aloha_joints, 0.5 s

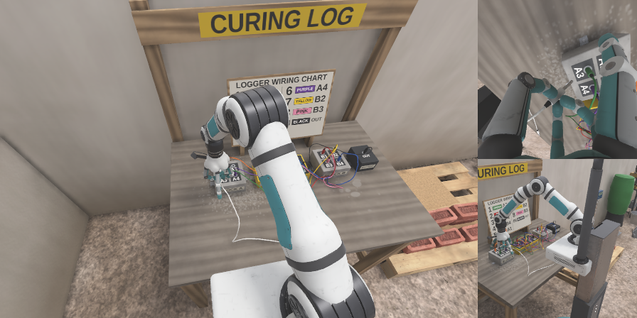R joints -16 49 91 0 45 94, 599 155 164, -9 -2 -100, 20 -98 0, 10, tips 0 -13 132, 95 -31 142, 7 10 131, -8 12 132, -94 -31 143. Torso joints 884. Base. Camera 19 176 976, 63 -12 -76, -18 -98 0
[-0.274, 0.860, 1.586, 0.005, 0.786, 1.637, 0.07, 0.000, -0.013, 0.132, 0.095, -0.031, 0.142, 0.007, 0.010, 0.131, -0.008, 0.012, 0.132, -0.094, -0.031, 0.143, 0.884, 0.000, 0.000, 0.000]

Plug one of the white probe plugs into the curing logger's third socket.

[-0.105, 0.855, 1.553, -0.092, 0.803, 1.135, 0.00, 0.000, -0.008, 0.128, 0.091, -0.029, 0.144, 0.005, 0.007, 0.129, -0.005, 0.008, 0.129, -0.091, -0.030, 0.144, 0.884, 0.000, 0.000, 0.000]
